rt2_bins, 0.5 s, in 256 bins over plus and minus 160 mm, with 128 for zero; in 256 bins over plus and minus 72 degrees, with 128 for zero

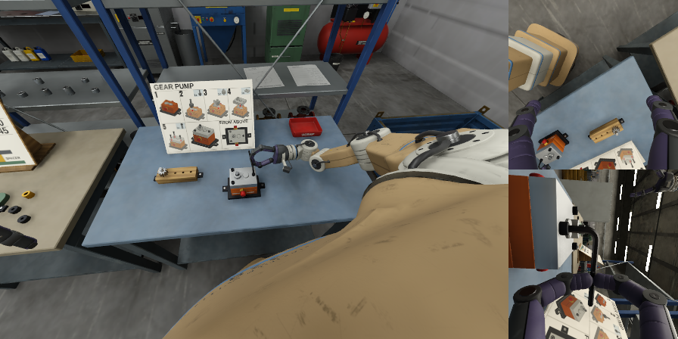R 433 -276 119, 40 92 3, -2 -2 100, 0, tips 0 -9 130, 0 7 131. L 398 234 331, 1 0 -100, 87 50 1, 126, tips 0 75 146, 0 -74 147. Base. Head -35 52. Camera 78 -45 600, 50 -35 -79, -58 -82 0

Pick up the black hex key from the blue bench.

0 128 128 128 128 128 128 212 128 118 129 128 142 130 128 128 128 128 128 128 0 128 128 128 128 128 128 128 128 128 128 128
